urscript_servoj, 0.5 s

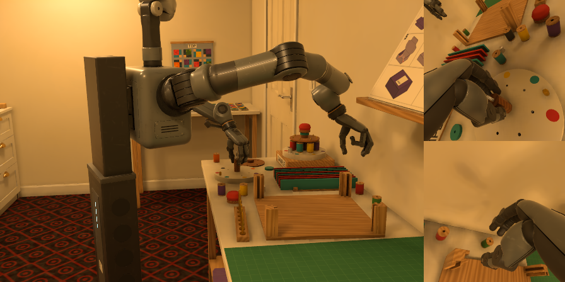R joints 97 66 -104 81 -108 67 -93, 658 -295 184, 0 0 -100, 70 -71 0, 44, tips 16 17 124, 26 77 125, 6 77 125, -13 40 67. L joints 51 81 -78 107 -64 35 123, 452 159 72, -1 0 -100, -29 96 0, 23, tips 17 -25 124, 25 -64 124, 6 -64 125, -13 -40 67. Torso joints 664. Base. Camera -427 -1402 560, 43 88 -22, 90 -44 -2
servoj([1.6865, 1.1482, -1.8164, 1.4156, -1.8831, 1.1687, -1.6184]) # right
rq_move(138) # right
set_thumb([0.016, 0.017, 0.124]) # right
set_index([0.026, 0.077, 0.125]) # right
set_middle([0.006, 0.077, 0.125]) # right
set_ring([-0.013, 0.040, 0.067]) # right
servoj([0.8936, 1.4077, -1.3532, 1.8712, -1.1226, 0.6140, 2.1404]) # left
rq_move(194) # left
set_thumb([0.017, -0.025, 0.124]) # left
set_index([0.025, -0.064, 0.124]) # left
set_middle([0.006, -0.064, 0.125]) # left
set_ring([-0.013, -0.040, 0.067]) # left
set_torso([0.664])
set_base([0.000, 0.000, 0.0000])

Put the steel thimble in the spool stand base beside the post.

servoj([1.6852, 1.1488, -1.8164, 1.4139, -1.8824, 1.1669, -1.6202]) # right
rq_move(137) # right
set_thumb([0.017, 0.016, 0.124]) # right
set_index([0.027, 0.077, 0.125]) # right
set_middle([0.006, 0.078, 0.125]) # right
set_ring([-0.013, 0.040, 0.066]) # right
servoj([0.9154, 1.2459, -1.3029, 1.6661, -1.0055, 1.0178, 1.5985]) # left
rq_move(248) # left
set_thumb([0.019, -0.050, 0.116]) # left
set_index([0.024, -0.052, 0.121]) # left
set_middle([0.006, -0.055, 0.120]) # left
set_ring([-0.013, -0.041, 0.062]) # left
set_base([0.000, 0.000, 0.0001])
